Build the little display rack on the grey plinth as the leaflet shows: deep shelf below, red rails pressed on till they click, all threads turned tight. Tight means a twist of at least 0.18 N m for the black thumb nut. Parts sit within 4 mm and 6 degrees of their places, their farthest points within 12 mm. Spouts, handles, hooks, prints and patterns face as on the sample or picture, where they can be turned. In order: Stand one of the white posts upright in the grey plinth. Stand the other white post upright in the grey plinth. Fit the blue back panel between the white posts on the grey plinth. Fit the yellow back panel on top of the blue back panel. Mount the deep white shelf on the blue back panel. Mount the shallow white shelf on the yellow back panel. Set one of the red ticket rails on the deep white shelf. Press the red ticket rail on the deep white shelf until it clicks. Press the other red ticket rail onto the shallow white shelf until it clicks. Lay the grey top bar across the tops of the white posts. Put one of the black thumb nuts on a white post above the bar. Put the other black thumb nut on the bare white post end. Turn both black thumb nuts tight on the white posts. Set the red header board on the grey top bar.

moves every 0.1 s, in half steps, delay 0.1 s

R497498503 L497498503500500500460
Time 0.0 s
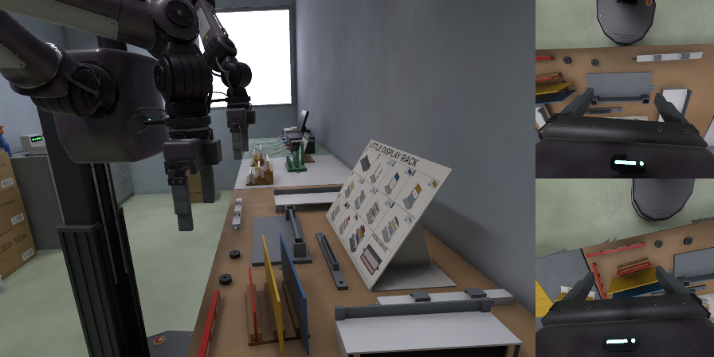C515 R472547365500600500510500600110e406459338 L483540459500600500510500600110e449427517

L497494509500496500460
L499488518500492500460e500500520
L502480532500480500500e510508542
L504476545500462500460e516516562
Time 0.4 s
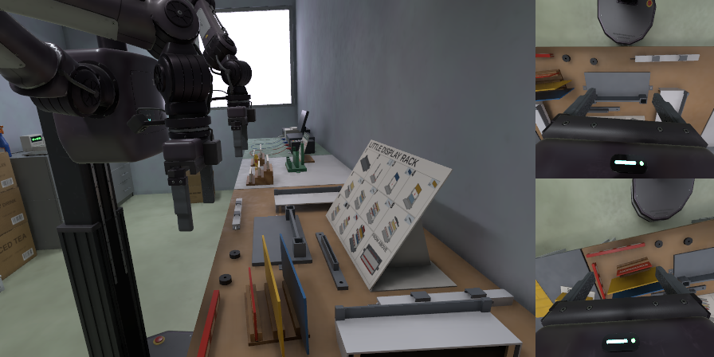C515 R472548365500600500510500600110e406459338 L483538462500600500505500600096e449427520

L504474556500448500460e520524574
L506472561500442500472e522532582
L503472561500444500500e510530573
L501472559500448500500e502528565
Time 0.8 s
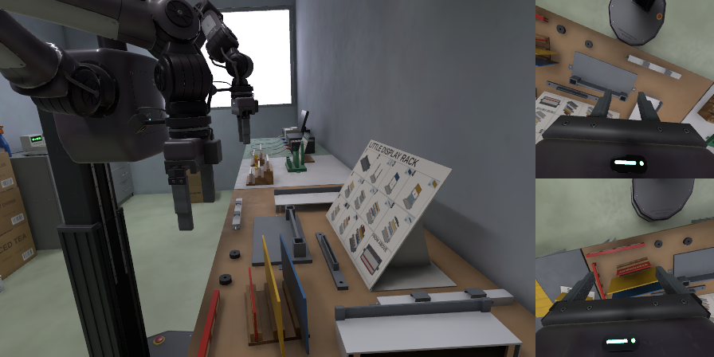C515 R472547366500600500510500600110e406459338 L485533474500600499466500594046e452432537

L501474551501464499500e498522551
L500482541503484500500e498516534
L499490524e499510518
L499496510500500500500e502504504
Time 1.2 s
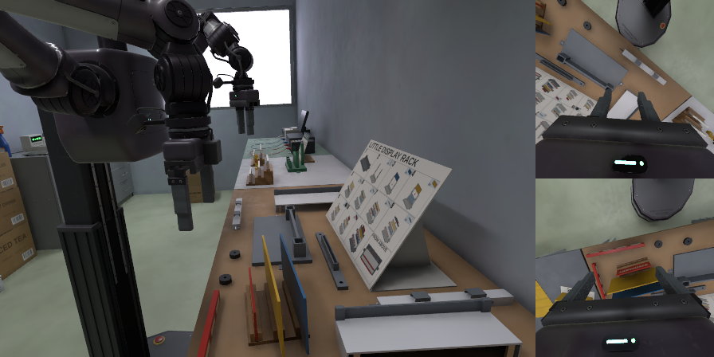C515 R472547366500600500510500600110e405459338 L485528484500600500445500584046e452437549

hold
hold
hold
hold
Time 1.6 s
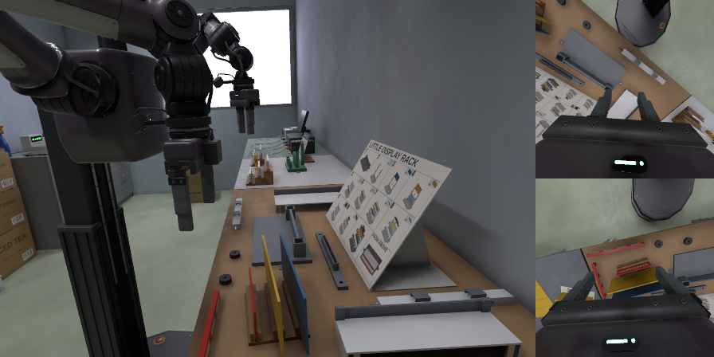C515 R472547365500600500510500600110e406459338 L485528484500600500446500584046e451437551

hold
L496498504
hold
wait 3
R499498499
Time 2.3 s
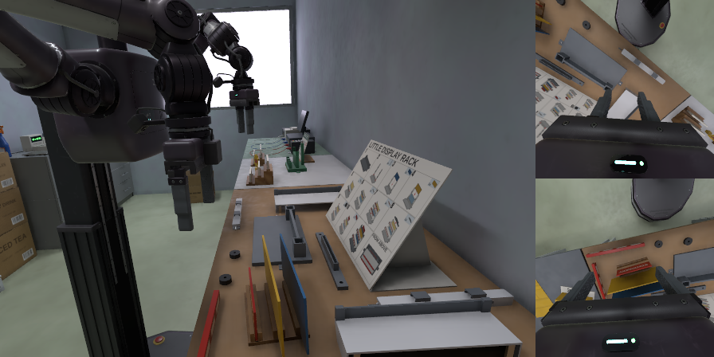C515 R472547365500600500510500600110e406459338 L485528485500600500446500584046e451437551

R498498496500502497500
R500496492501504496500
R500496489501506496500e490502499
R501498484501506496500e492500500
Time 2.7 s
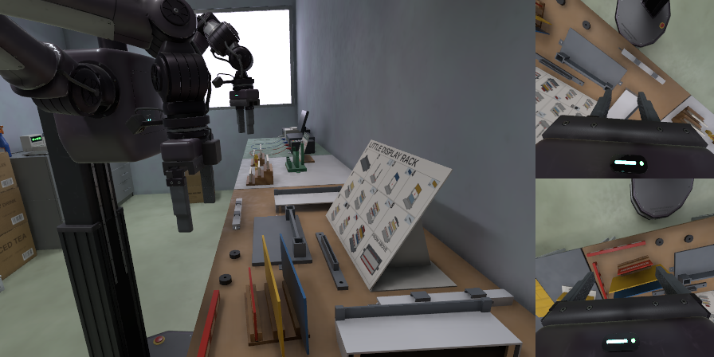C515 R472547364502600501512499599110e404460337 L485528485500600500446500584046e451437551

R502498483503506494500e486506498
R502498483504508493500e483512495
R502498480503510491500e481516493
R504500479503510491500e480518492
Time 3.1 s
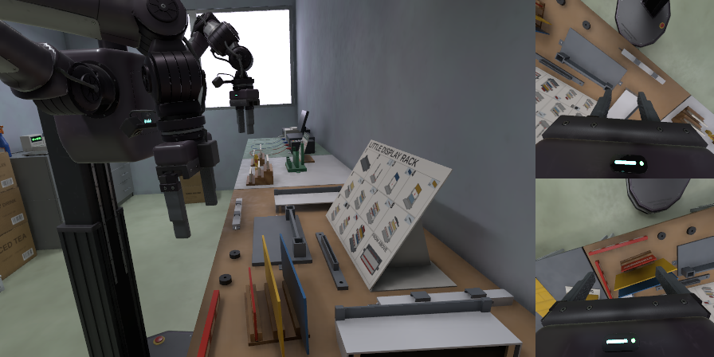C515 R473547360505600503516496599110e400462337 L485528485500600500446500584046e451437551

R505502480505508491500
R507504481507508490500
R508506483507508490500e480528492
R508508486507508490500e486534492
